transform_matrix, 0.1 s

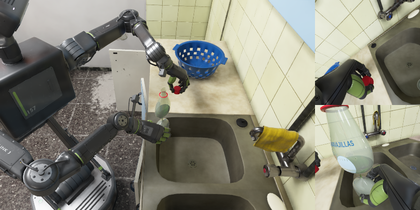R 456 274 78, -6 71 -70, 100 9 0, 43, tips 15 16 124, 20 75 125, 4 74 125, -13 70 121, -27 70 109. L 423 447 153, -1 1 -100, -77 -64 0, 23, tips 16 -28 124, 22 -64 125, 4 -68 125, -13 -61 122, -28 -63 109. Camera 774 -254 837, -38 59 -71, 82 57 3
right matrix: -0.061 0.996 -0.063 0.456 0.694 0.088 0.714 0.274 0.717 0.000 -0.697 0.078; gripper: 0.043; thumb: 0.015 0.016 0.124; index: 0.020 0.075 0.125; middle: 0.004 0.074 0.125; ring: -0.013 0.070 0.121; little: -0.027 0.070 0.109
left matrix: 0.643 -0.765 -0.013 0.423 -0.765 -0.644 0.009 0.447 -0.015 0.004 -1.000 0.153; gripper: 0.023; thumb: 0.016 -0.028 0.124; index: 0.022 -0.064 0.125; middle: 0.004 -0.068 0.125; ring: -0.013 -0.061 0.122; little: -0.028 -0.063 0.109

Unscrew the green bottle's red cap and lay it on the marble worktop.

right matrix: -0.061 0.996 -0.063 0.456 0.693 0.088 0.715 0.274 0.718 0.000 -0.696 0.079; gripper: 0.029; thumb: 0.017 0.044 0.117; index: 0.020 0.058 0.122; middle: 0.005 0.066 0.123; ring: -0.012 0.067 0.121
left matrix: 0.554 -0.833 -0.013 0.401 -0.833 -0.554 0.010 0.477 -0.015 0.005 -1.000 0.115; gripper: 0.008; thumb: 0.018 -0.055 0.114; index: 0.020 -0.050 0.120; middle: 0.005 -0.056 0.120
